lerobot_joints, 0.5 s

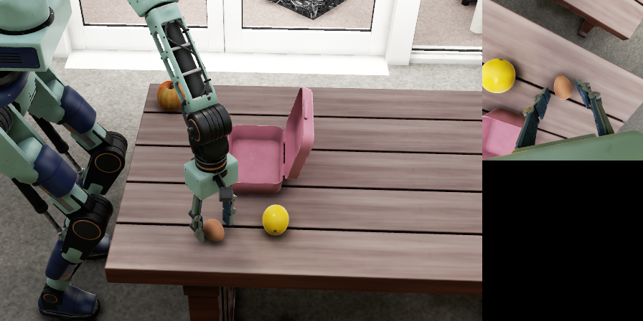R joints 28 72 -22 65 29 49 -5, 505 -396 40, -1 1 -100, -77 -64 0, 64. Torso joints 352. Camera 622 -1416 1155, -4 74 -67, 100 5 -1
{"j1.pos": 27.8, "j2.pos": 71.5, "j3.pos": -22.4, "j4.pos": 65.5, "j5.pos": 28.8, "j6.pos": 48.7, "j7.pos": -5.4, "grip.pos": 46, "t1.pos": 352.1}

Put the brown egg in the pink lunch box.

{"j1.pos": 27.8, "j2.pos": 72.8, "j3.pos": -22.4, "j4.pos": 65.4, "j5.pos": 29.8, "j6.pos": 47.2, "j7.pos": -6.1, "grip.pos": 28, "t1.pos": 351.4}
